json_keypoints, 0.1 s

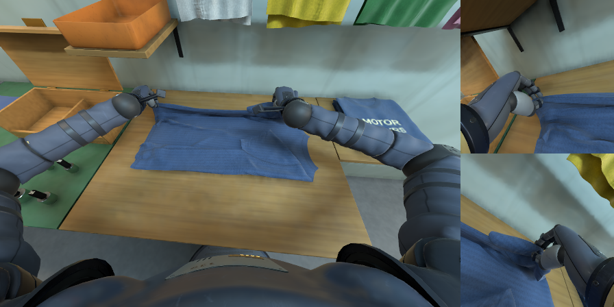R 623 -208 902, 49 -7 -87, 86 -12 49, 0, tips 16 42 122, 21 58 125, 4 57 124, -13 53 122, -28 55 109. L 690 286 881, 46 -7 -89, -85 -31 -42, 0, tips 16 -42 122, 21 -57 125, 4 -57 125, -12 -52 122, -27 -54 110. Base. Head -3 54. Camera 123 -4 1292, 58 -3 -81, -5 -100 0
{"right": {"points": [564.2, -199.7, 1006.1, 613.9, -206.5, 896.6, 631.4, -209.1, 906.6], "thumb": [15.9, 42.1, 122.0], "index": [20.9, 57.5, 124.7], "middle": [4.0, 57.4, 124.3], "ring": [-12.5, 53.5, 121.9], "little": [-27.8, 55.2, 109.0]}, "left": {"points": [635.1, 294.0, 987.0, 681.5, 282.6, 876.5, 698.6, 288.9, 884.8], "thumb": [15.8, -42.5, 122.1], "index": [20.9, -57.3, 125.0], "middle": [4.4, -56.5, 124.5], "ring": [-12.2, -52.4, 121.7], "little": [-27.5, -54.4, 109.5]}, "base": [0.0, 0.0, 0.000], "head": [-0.049, 0.951]}

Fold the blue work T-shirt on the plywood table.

{"right": {"points": [535.2, -196.2, 1004.6, 587.8, -203.2, 896.5, 604.8, -205.7, 906.8], "thumb": [16.8, 49.3, 119.3], "index": [20.5, 51.4, 122.5], "middle": [4.2, 56.2, 124.2]}, "left": {"points": [613.8, 298.1, 987.0, 661.9, 286.6, 877.2, 679.2, 293.0, 886.0], "thumb": [16.7, -49.1, 119.7], "index": [20.5, -49.9, 122.1], "middle": [4.5, -54.1, 123.4], "little": [-27.0, -55.2, 109.5]}, "head": [-0.048, 0.951]}
